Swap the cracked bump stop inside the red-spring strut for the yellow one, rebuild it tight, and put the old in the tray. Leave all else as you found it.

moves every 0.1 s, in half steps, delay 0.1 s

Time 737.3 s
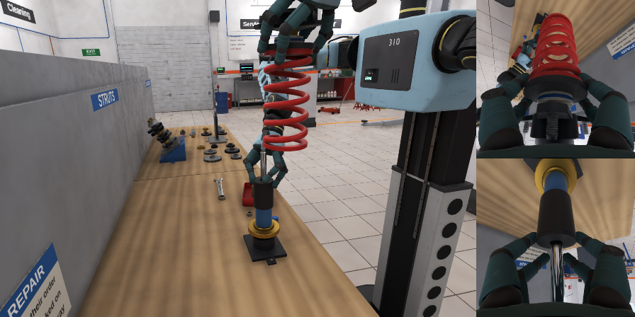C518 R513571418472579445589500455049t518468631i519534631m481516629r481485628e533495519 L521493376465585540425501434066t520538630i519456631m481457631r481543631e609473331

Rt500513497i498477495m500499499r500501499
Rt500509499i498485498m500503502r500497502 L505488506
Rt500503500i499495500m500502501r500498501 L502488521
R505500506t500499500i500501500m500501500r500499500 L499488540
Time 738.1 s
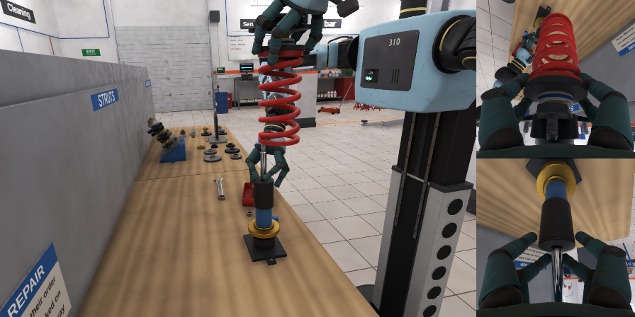C518 R515571423472579445589500455058t518464631i519538632m481516627r481485627e533496522 L519493387465585540425501434066t520538630i519456631m481457631r481543631e605471333

R513524611520502489500t500512500i500489500m500507503 L491488608500500500500
R490542610531502483500t500512500i500489500m500502502 L490486607
R469560598541502479500i500489500 L489488604e446470548
R461574589544504479500t500503500i500494499m500502500 L489490597500500500500e449472550
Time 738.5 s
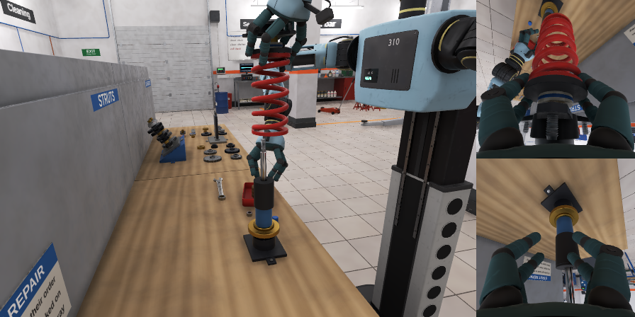C518 R516577442477587456589500453045t518471631i519532632m481527631r481473631e536493533 L517493407466585540425501434066t520538630i519456631m481457631r481543631e596467339

R462584580545504477500t500503499i500496499m500495499r500504499e489520466 L493502580e459480542
R466592574543504476500t500511497i500487496m500483495r500515496e489540459 L498516559e468492529
R471598567542504478500t500504499i500493499m500493499r500507499 L503540534e480506511
R475598561539502478500t500499501i500500501m500502501r500497501 L505562513e489520498
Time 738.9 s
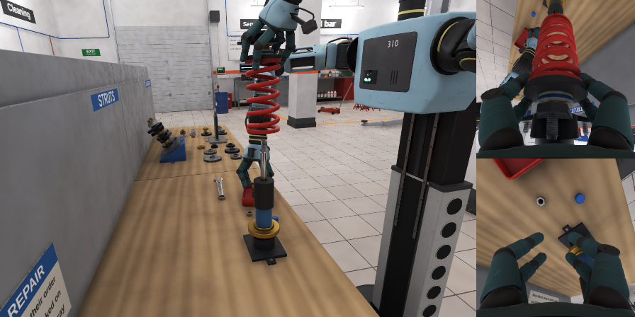C518 R509593457490598481587499451029t518478630i519523630m481520629r481480630e535495529 L514496421466585539425501434066t520538630i519456631m481457631r481543631e589463346

R481590545533502484500i500505502m500508502 L506582499e492530490
R488578531522502489500 L506590492e493534488
R494560515 L507588493e492534490
R502544508 L508580496e493530493
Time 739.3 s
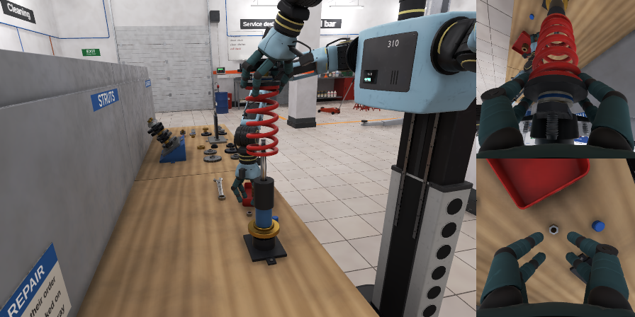C518 R505609465501600499587499450034t518475631i519525631m481525631r481475631e534504519 L514512421466585540425501434066t520538630i519456631m481457631r481543631e587467345

R504524505 L508560498500500500500e492522497
R503508502501500503500 L507538500e493516500
L507516500e496504502
hold
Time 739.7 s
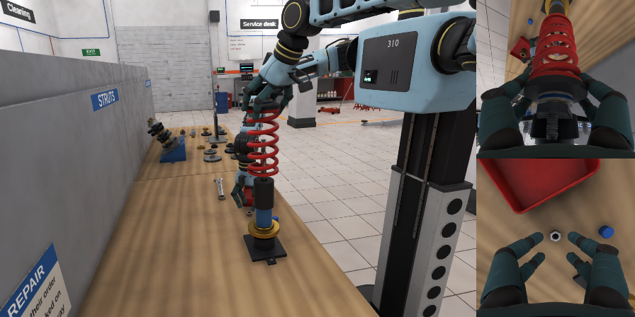C518 R505614465500600500587500450035t518474631i519526631m481526631r481474631e534508516 L514524421466585540425501434066t520538630i519456631m481457631r481543631e586472344

R504496501 L507490497
hold
hold
hold
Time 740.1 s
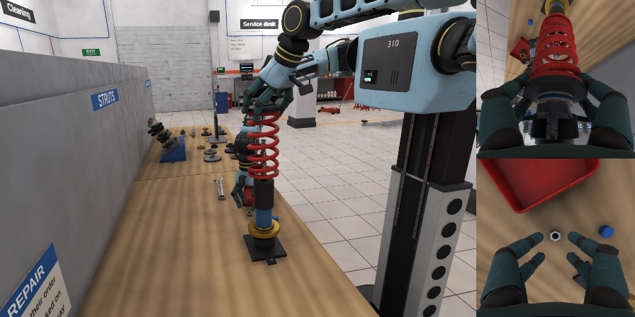C518 R505614465500600500587500450035t518474631i519526631m481526631r481474631e534508516 L514525421466585540425501434066t520538630i519456631m481457631r481543631e586472344

hold
R503498499
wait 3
R498510492 L506506499
R494522484500498500500 L506522499501500498500
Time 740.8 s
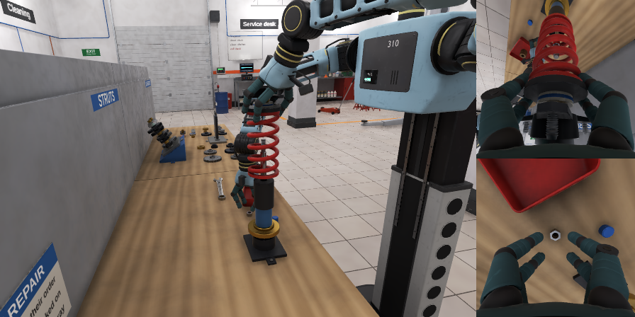C518 R505614465500600500587500450035t518474631i519526631m481526631r481474631e534508516 L514525421466585540425501434066t520538630i519456631m481457631r481543631e586472344

R494532481 L506540499
R496534488 L506548499
R499532494499498502500 L504550501
R503524499t500506500i500494500m500494500r500506500 L506546502
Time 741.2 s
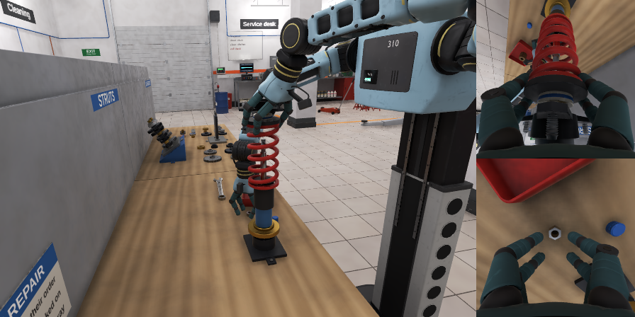C518 R503620462501600500587500451035t518474631i519526631m481526631r481474631e535514511 L514534421467585540425502434066t520538630i519456631m481457631r481543631e585475343

R504514501t500505499i500494499m500495499r500506499 L508540503
Rt500516495i500476491m500476492r500524491 L508534503
Rt500505500i500495500m500496500r500505500 L507532500
R503498502i500497501m500498501r500502501 L506530499
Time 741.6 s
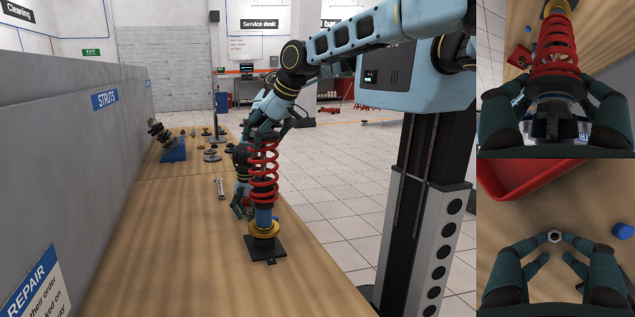C518 R503622461500600500587500451015t518483629i519515629m481514628r481487628e536516510 L514543421467585540425502434066t520538630i519456631m481457631r481543631e584479344

Rt500498501i500503502m500503503r500496503 L506530499
Rt500513495i500478490m500481492r500519492 L506530502
Rt500526485i500461473m500462474r500538474 L506532502e490512508
Rt500532479i500455462m500457463r500543463 L506530502e490510508
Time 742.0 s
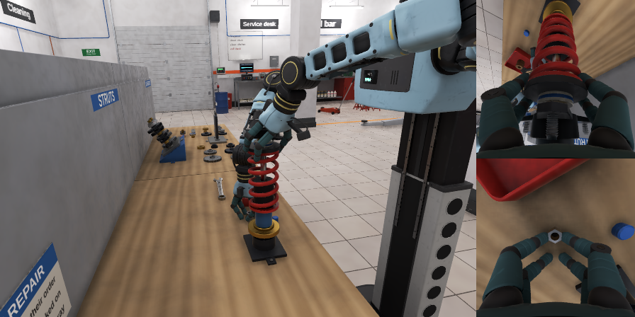C518 R503623462500600500587500451014t518484630i519514630m481507628r481493628e536516510 L514551421467585540425502434066t520538630i519456631m481457631r481543631e582482344

Rt500529482i500459467m500467472r500533472 L506530499e490512508
Rt500529483i500458467m500467473 L507530500e491516506
L507530500e491518506
L507532500e490518508
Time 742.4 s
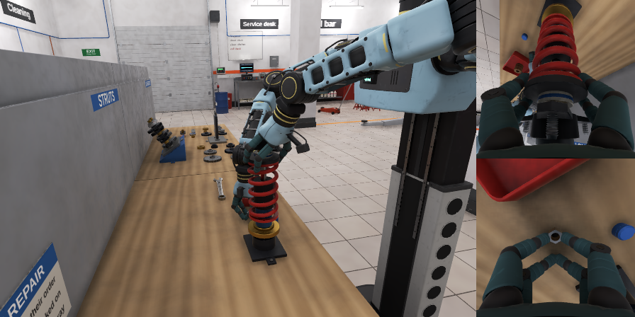C518 R503623462500600500587500451012t518486629i519514630m481505626r481496626e536516510 L514559421467585540425502434066t520538630i519456631m481457631r481543631e581484345

Rt501528484i500458468m500468474r500532474 L506526499e489518509
L506522499e489516509
L507510500e493508507
hold
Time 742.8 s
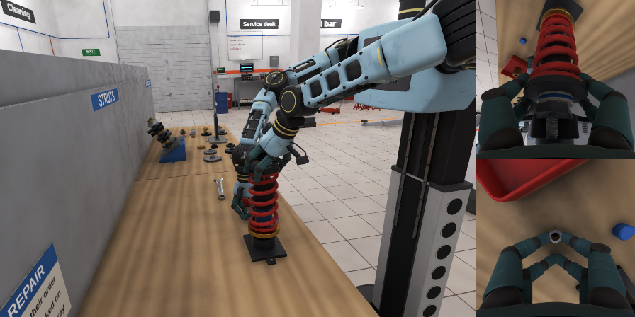C518 R503622462500600500587500451012t519486629i519514630m481505626r481496626e537516510 L514565421467585540425502434066t520538630i519456631m481457631r481543631e579487346

hold
Rt499527485i500459469m500469475r500531475
L504490501
R503494502 L503498502t499471493i500549485m500548485r500452486
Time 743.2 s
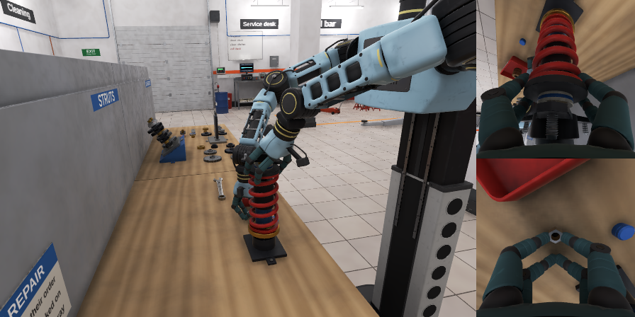C518 R503622462500600500587500451012t519486629i519514630m481505626r481496626e536516510 L514566421467585540425502434066t520538630i519456631m481457631r481543631e579487346

R504474501 Lt500490499i500518499m500518499r500483499
R504448501500498500500 Lt500501500i500499500m500499500r500501500
R505414496500490500500e481442521 Lt500503500i500497500m500497500r500503500
R507390490500482500500 Lt500505500i500496500m500496500r500505500
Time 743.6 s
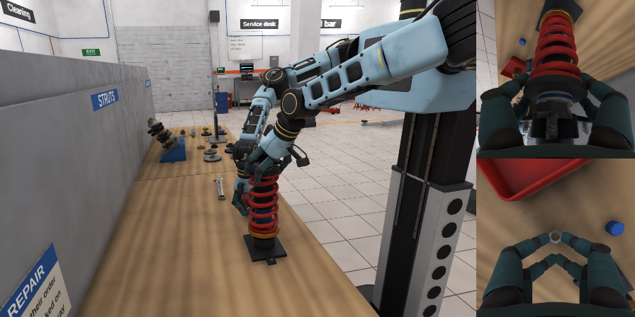C518 R504617461500600500588500452012t518486629i519514630m481505626r481496626e536514511 L514566421466585540425502434070t520540630i519454631m481455631r481545631e579488346

R507372486501476498500 Lt499520500i500484500m500484500r500516500
R510366482501472498500 Lt499528500i500478499m500478499r500523499
R510364482501470498500e494426520 Lt498524499i500484499m500483499r500517499
R511366484500470500500e499426519 L507500497t499510499r500508499e500502500
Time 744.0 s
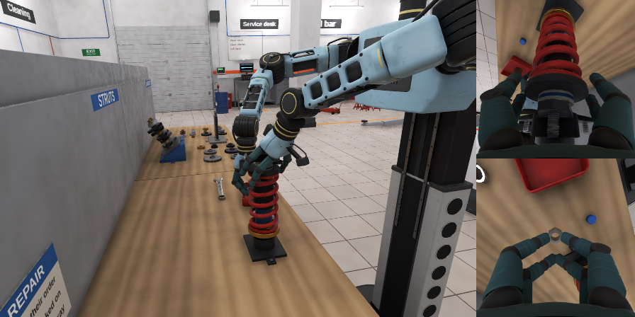C518 R505595459500600500594500466012t518486629i519514630m481505626r481496626e533500517 L514565421467585540425502434110t520563631i519437632m481438632r481562631e579488346

R510366482500470500500e501430516 L519500484t499500500i500499500m500498500r500501500e513498487
R511364481501470498500e505434513 L533498467499500502500t500497501
R512364479501470498500e505442506 L547498450
R513366475501470498500e507444500 L555498438
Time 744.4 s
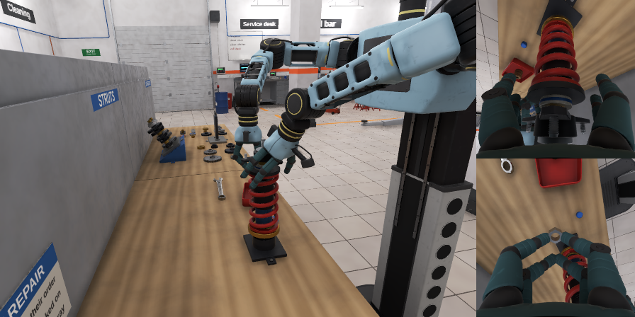C518 R506571456499600500599501483012t518486629i519514630m481505626r481496626e533487521 L518566418466585540425501434112t519567631i519434631m481434631r481566631e582487344

R514368469501468498500e507448493 L556496432497500501500
R516370462501468498500e507452483 L553492427
R518374452501466498500e507454468 L546486412
R519382440498464499500e506458453 L543480398500498500500
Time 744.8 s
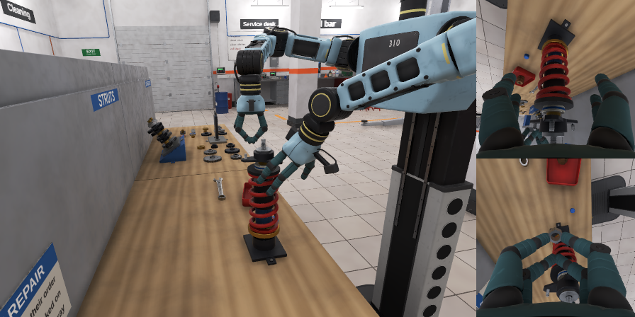C518 R508548450499600500600501502012t518486629i519514630m481505626r481496626e534477521 L527565405465585539425500434112t519566631i519434631m481434631r481566631e594487335

R524404419498464499500e504468430 L538472385500496500500
R527428400500464500500e503482410 L534470387
R530460385500468500500e505496390 L526474406
R531484381500470500500e512506384 L516482434498498499500
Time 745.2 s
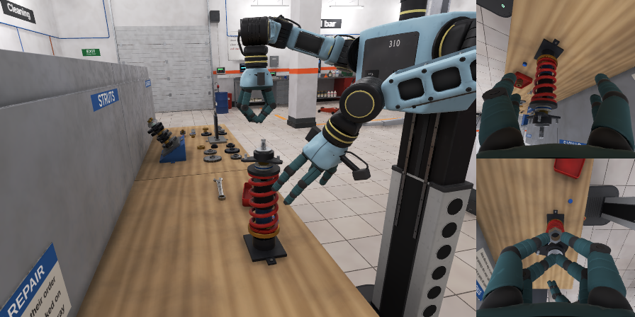C518 R512532435500600500597500524012t518486629i519514630m481505626r481496626e535471510 L533560385464585539426500432112t519566631i519434631m481434631r481566631e614488328

R527510400500476500500 L508490464
R521524427497482501500
R512534462
R505534486
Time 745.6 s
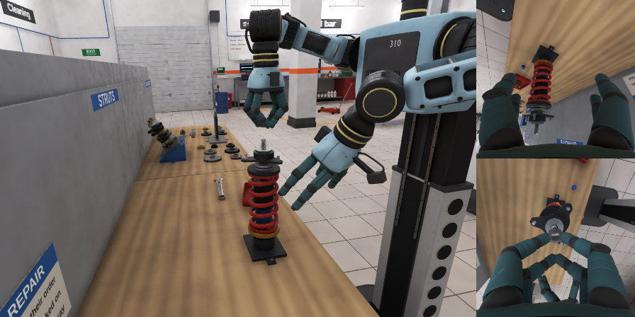C518 R517533417500600501593499538012t518486629i519514630m481505626r481496626e537473492 L535559378465585538427500432112t519566631i519434631m481434631r481566631e621489327

R502524501499500502500
R502512504
hold
hold
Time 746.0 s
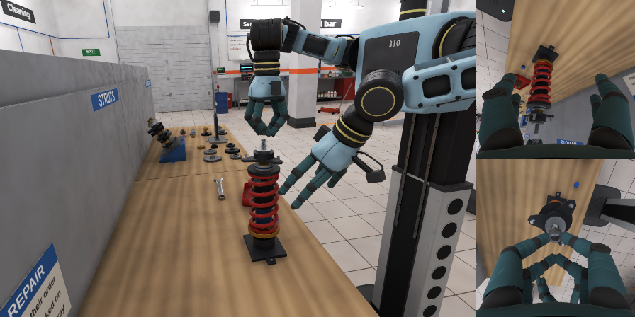C518 R517538416500600500592500538012t518486629i519514630m481505626r481496626e537475490 L534558378465586538427500432112t519566631i519434631m481434631r481566631e621489327

Rt501526486i500459468m500469476
hold
hold
L501498503
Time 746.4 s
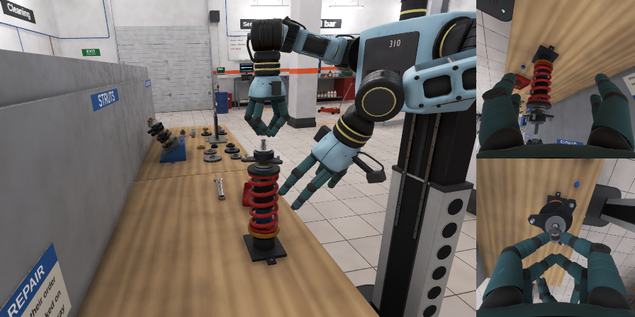C518 R517538416500600500592500538012t519486629i519514630m481505626r481496626e537475490 L534559378465586538427500432112t519566631i519434631m481434631r481566631e621489327

R499500504 L499498502
hold
hold
R502498504
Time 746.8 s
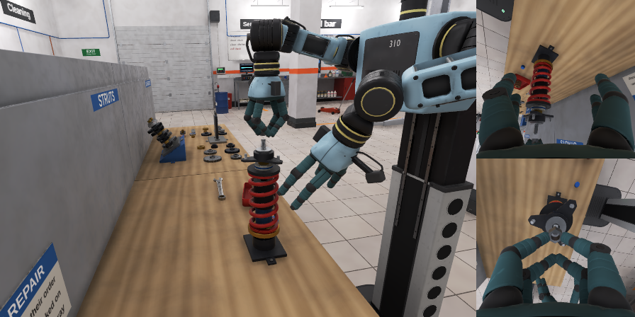C518 R516538416500600500592500538012t519486629i519514630m481505626r481496626e537475490 L534559378465586538427500432112t519566631i519434631m481434631r481566631e620489327

Rt499526486i500459469r500530476
hold
R503500502
R502506501
R503512499
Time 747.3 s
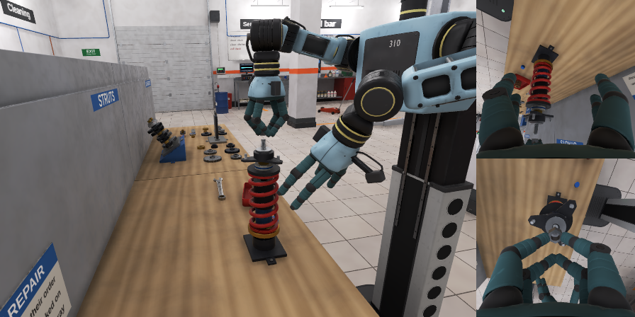C518 R516538416500600500592500538012t518486629i519514630m481505626r481495626e537475491 L534558378465586538427500432112t519566631i519434631m481434631r481566631e620489327

R503514499
R503512502
R503512502
R502510504
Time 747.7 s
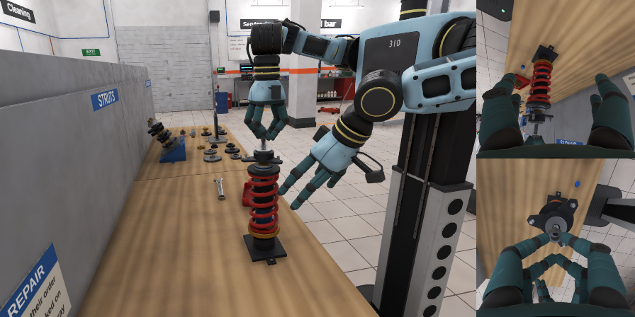C518 R516540416500600500592500538012t518486629i519514630m481505626r481495626e537477490 L534559378465586538427500432112t519566631i519434631m481434631r481566631e620489327

hold
hold
hold
R502508504
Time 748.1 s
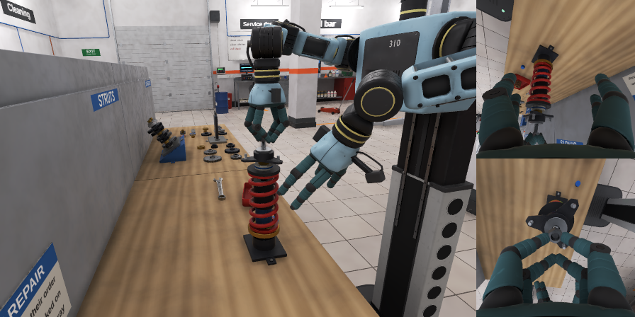C518 R517541416500600500592500538012t518486629i519514630m481505626r481495626e537477490 L534558378465586538427500432112t519566631i519434631m481434631r481566631e620489327

R502518504
R501524506e499508497
R501524506500504500500e501504496
R497516505500526500500
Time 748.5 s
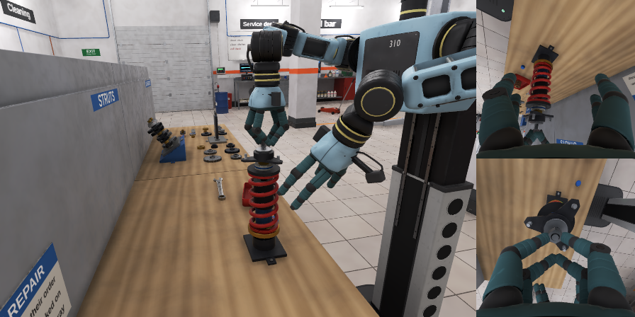C518 R517544416500600500592500538012t518486629i519514630m481505626r481495626e536478490 L534558378465586538427500432112t519566631i519434631m481434631r481566631e620489327

R493506503500552500500
R487502505500588500500
R481502506500614500500e504498491
R480502511500628500500e505492493
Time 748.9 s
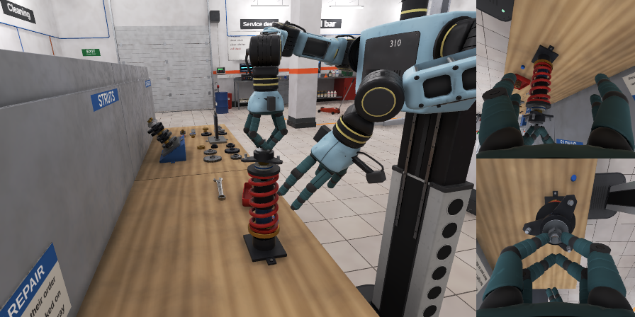C518 R515546416500600500599500512012t518485629i519514630m481505626r481495626e537478489 L534558378465585538427500432112t519566631i519434631m481434631r481566631e620489327

R481500514500634500500e505490493
R485500519500636500500t501526487i500460469m500470477r500530477e503490499
R487500523500636500500e501490506 L502498504
R490500525500636500500e501486506
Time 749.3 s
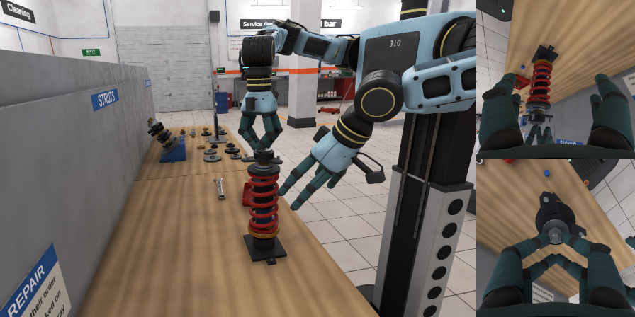C518 R511546417500600500578500437012t518486629i519514630m481505626r481495626e537477488 L534559378465585538427500432112t519566631i519434631m481434631r481566631e620489327

R496500527500634500500t500525487e502482508
R501500527500634500500i500461470m500471478r500529478e502482511
R505500528500634500500t500524488i500461472m500472479r500528479e502480511
R511500527500636500500i500462472e503478509
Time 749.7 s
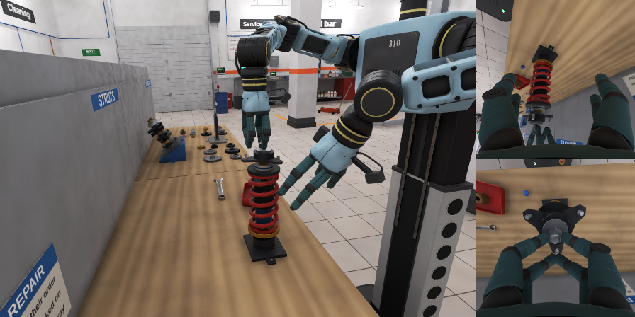C518 R509546420500600500507500400012t518486629i519514630m481505626r481495626e538473491 L534559378465586538427500432112t519566631i519434631m481434631r481566631e620489327

R515500525500636500500e505474506
R520500521501636498500m500473480r500527480e508474503
R522500517501636498500e510472500
R524500511501634498500e513472495
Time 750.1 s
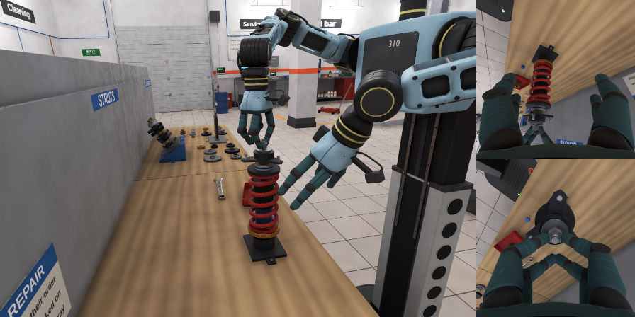C518 R511546424500600499431499428012t518486629i519514630m481505626r481495627e539468493 L534559378465586538427500432112t519566631i519434631m481434631r481566631e621489327

R526500508500634500500e509480497
R527500504500634500500t501523489i500463474m500473481e507486497
R526500498500636500500e507488493
R523500494501636498500e507494490
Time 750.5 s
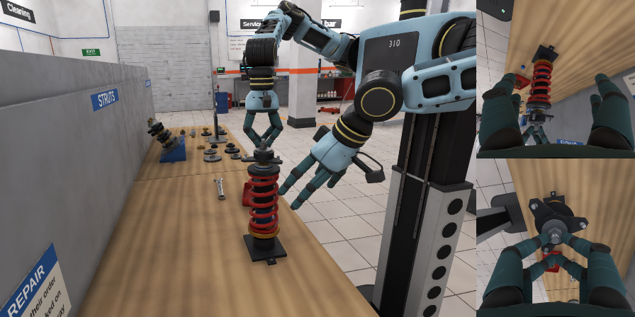C518 R515546426500600500400500502012t518485629i519514630m481505626r481495627e540464493 L534559378465586538427500432112t519566631i519434631m481434631r481566631e621489327

R522500489500634500500r500527481e506496487
R517500485500634500500e505502486
R514500483498632499500t500523489e508496481
R509500484498616499500m500474481r500526481
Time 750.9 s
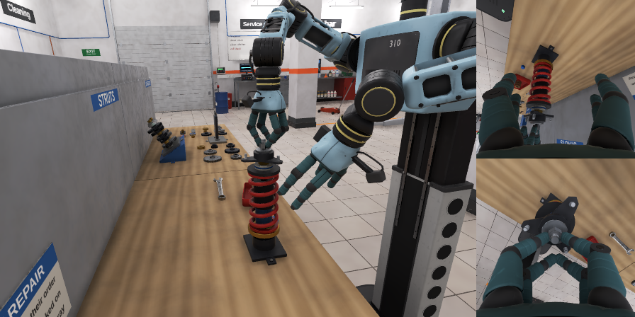C518 R518546424500600500434499575012t519485629i519513630m481505627r481495627e542462491 L534558378465585538427500432112t519566631i519434631m481434631r481566631e620489327

R505500486500590500500t500518493i500471483m500479487r500521487
R503500492500556500500t500506498i500489496m500493497r500507497
Rt500499500i500501500m500501500r500499500
Rt500497500i500503500m500503500r500497500
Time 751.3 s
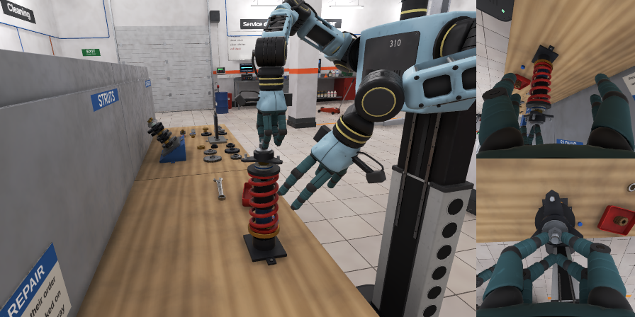C518 R520546421500600500487500599013t519485630i519514630m481505627r481495627e544461488 L534559378465585538427500432112t519566631i519434631m481434631r481566631e620489327

Rt500496500i500504500m500504500r500496500
R501500503
hold
Ri500502500m500507502r500492502
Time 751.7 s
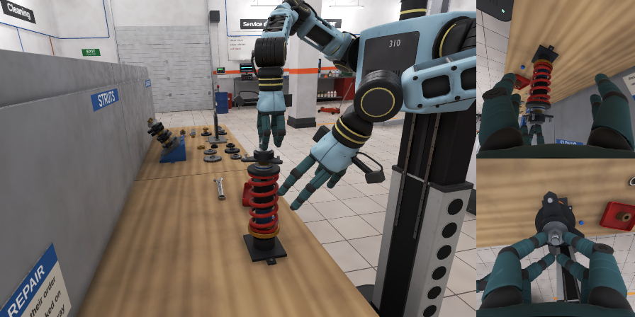C518 R519546421500600500491500600021t518481630i519518630m481509627r481491627e544461488 L534559378465586538427500432112t519566631i519434631m481434631r481566631e620489327

R502498504500496500500t500499501i500502501m500509503r500490503
R500498507500474500500t500498501i500503501m500510503r500490503
R499498512500444500500r500493502
R496498517500408500500m500505501e486514520
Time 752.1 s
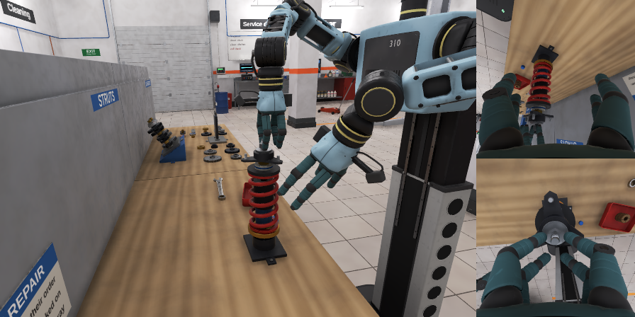C518 R519546421500600500486500599025t518480631i519520631m481517630r481483630e543461488 L534559378465585538427500432112t519566631i519434631m481434631r481566631e620489327

R494498520500382500500r500497501e483518525
R489498519500366500500e481524524
R486500517500360500500e481528524
R481500514500360500500e482532519
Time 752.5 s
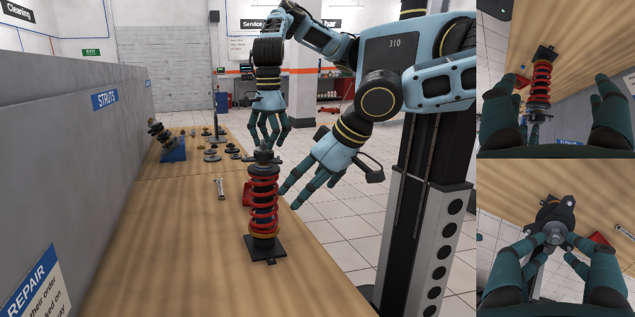C518 R518546424500600500429500570027t518479631i519521631m481521631r481479631e540464493 L534559378465585538427500432112t519566631i519434631m481434631r481566631e620489327

R479498510500360500500e484532513
R479500502500360500500e487534505
R480498498500358500500e490532500
R482498495500358500500e492532494
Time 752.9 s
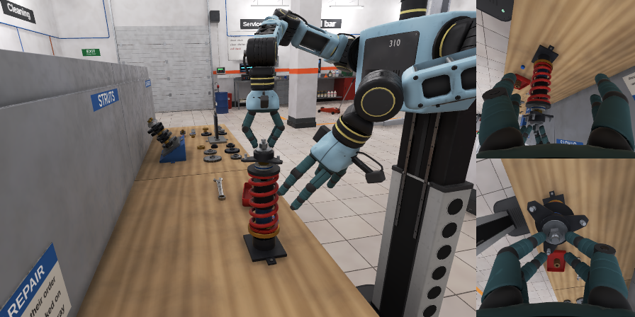C518 R514546425500600500400500491027t518479631i519521631m481521631r481478631e537469495 L534559378465586538427500432112t519566631i519434631m481434631r481566631e620489327

R485498490497358501500e492530490
R487500487498360499500e496528485
R491500484500360500500e499524480
R495498482499360502500e499524477
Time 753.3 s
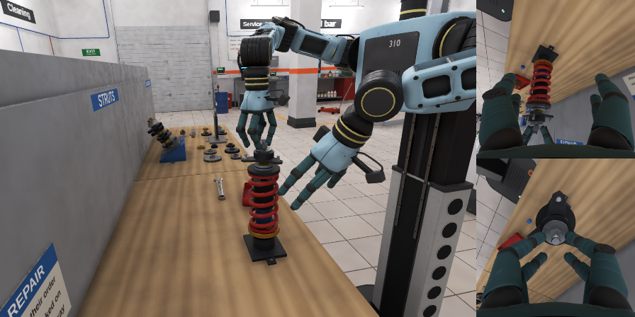C518 R511546423500600500443500418027t518479631i519521631m481521631r481478631e536474494 L534559378465585538427500432112t519566631i519434631m481434631r481566631e621489327

R501500481499358502500e500522478
R506498480499358502500
R510498482500358500500
R513498485500360500500e502516482
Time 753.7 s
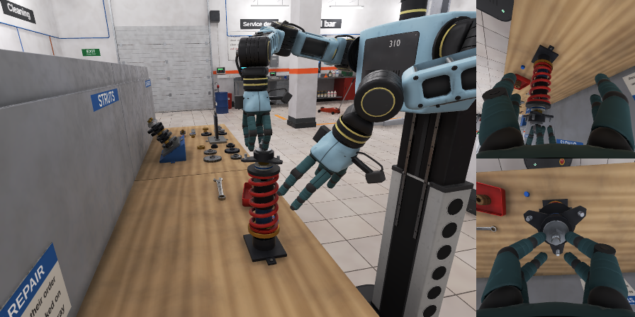C518 R510546420500600500526500404027t518479631i519521631m481521631r481478631e536478491 L534559378465586538427500432112t519566631i519434631m481434631r481566631e620489327

R516498487500360500500e503510488
R521498490499360502500e500510493
R523498494499360502500e498512499
R524498500500360500500e498512503
